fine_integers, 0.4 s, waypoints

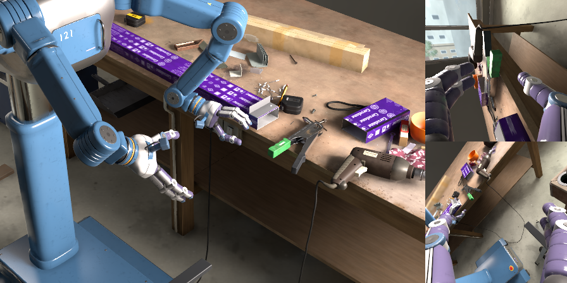R 672 -113 345, 15 80 -58, 71 -49 -50, 126, tips 0 -75 146, 12 74 147, -12 74 146. L 408 409 52, 89 29 -34, -35 -4 -94, 63, tips 0 41 145, 12 -39 147, -12 -39 147. Camera 1586 -979 1292, -56 60 -57, 72 69 1
67248,-11255,34505,-21078,-7964,-6031,12610,0,-7493,14556,1151,7416,14663,-1152,7429,14642,40816,40914,5225,-15754,12361,-7854,6316,0,4093,14547,1152,-3940,14675,-1151,-3926,14661

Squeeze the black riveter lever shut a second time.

done
